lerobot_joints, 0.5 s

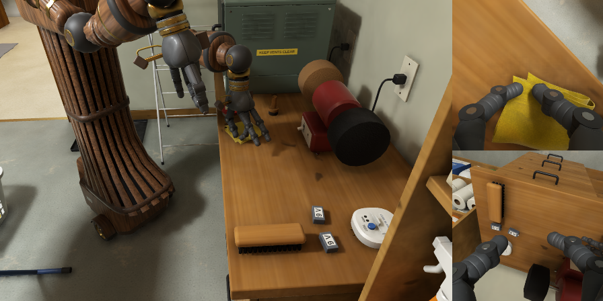R joints 60 -3 60 0 -100 -148, 786 -200 269, 34 4 -94, -82 50 -28, 44, tips 0 -31 145, 23 102 129, 0 30 147, -23 103 129. L joints 42 -15 51 -5 -86 3, 688 49 24, 12 -13 -99, -99 11 -13, 9, tips 0 14 145, 23 -103 129, 0 -13 147, -23 -102 129. Torso joints 784. Camera 1242 -628 600, -54 60 -59, 75 66 -1
{"right_j1.pos": 59.8, "right_j2.pos": -2.9, "right_j3.pos": 60.3, "right_j4.pos": 0.0, "right_j5.pos": -99.9, "right_j6.pos": -148.1, "right_grip.pos": 34, "right_thumb_x.pos": 0.0, "right_thumb_y.pos": -31.5, "right_thumb_z.pos": 144.8, "right_index_x.pos": 23.0, "right_index_y.pos": 102.3, "right_index_z.pos": 129.2, "right_middle_x.pos": 0.0, "right_middle_y.pos": 29.7, "right_middle_z.pos": 146.7, "right_ring_x.pos": -23.0, "right_ring_y.pos": 102.6, "right_ring_z.pos": 129.3, "left_j1.pos": 42.0, "left_j2.pos": -15.4, "left_j3.pos": 51.1, "left_j4.pos": -5.3, "left_j5.pos": -86.2, "left_j6.pos": 3.0, "left_grip.pos": 7, "left_thumb_x.pos": 0.0, "left_thumb_y.pos": 14.0, "left_thumb_z.pos": 145.0, "left_index_x.pos": 23.0, "left_index_y.pos": -102.6, "left_index_z.pos": 128.9, "left_middle_x.pos": 0.0, "left_middle_y.pos": -12.7, "left_middle_z.pos": 147.0, "left_ring_x.pos": -23.0, "left_ring_y.pos": -102.3, "left_ring_z.pos": 129.3, "t1.pos": 784.0}

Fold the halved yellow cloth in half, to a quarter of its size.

{"right_j1.pos": 59.8, "right_j2.pos": -2.9, "right_j3.pos": 60.2, "right_j4.pos": 0.0, "right_j5.pos": -99.9, "right_j6.pos": -148.1, "right_grip.pos": 34, "right_thumb_x.pos": 0.0, "right_thumb_y.pos": -31.3, "right_thumb_z.pos": 144.5, "right_index_x.pos": 23.0, "right_index_y.pos": 102.4, "right_index_z.pos": 129.1, "right_middle_x.pos": 0.0, "right_middle_y.pos": 29.8, "right_middle_z.pos": 146.6, "right_ring_x.pos": -23.0, "right_ring_y.pos": 102.1, "right_ring_z.pos": 129.3, "left_j1.pos": 42.7, "left_j2.pos": -14.9, "left_j3.pos": 57.2, "left_j4.pos": -4.8, "left_j5.pos": -93.1, "left_j6.pos": 2.5, "left_grip.pos": 8, "left_thumb_x.pos": 0.0, "left_thumb_y.pos": 15.2, "left_thumb_z.pos": 145.2, "left_index_x.pos": 23.0, "left_index_y.pos": -102.4, "left_index_z.pos": 129.4, "left_middle_x.pos": 0.0, "left_middle_y.pos": -13.3, "left_middle_z.pos": 147.2, "left_ring_x.pos": -23.0, "left_ring_y.pos": -102.5, "left_ring_z.pos": 129.4, "t1.pos": 784.0}
